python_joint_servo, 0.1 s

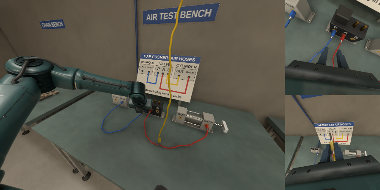R joints 142 7 -86 56 -91 94 -132, 521 -38 583, 77 0 -64, 0 -100 0, 14. L joints 109 26 -114 104 72 -64 81, 535 81 109, 49 -2 -87, -5 -100 -1, 28. Torso joints 371. Base. Camera 118 14 472, 84 14 -52, 16 -99 0
right.servo_j([2.470, 0.130, -1.502, 0.979, -1.590, 1.648, -2.296])
right.gripper.move(0.014)
left.servo_j([1.894, 0.461, -1.985, 1.807, 1.262, -1.121, 1.406])
left.gripper.move(0.028)
torso.move(0.371)
base.move(0.000, 0.000, 0.000)

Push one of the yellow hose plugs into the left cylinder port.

right.servo_j([2.447, 0.090, -1.518, 0.889, -1.620, 1.601, -2.346])
right.gripper.move(0.000)
left.servo_j([1.895, 0.461, -1.985, 1.809, 1.262, -1.121, 1.407])
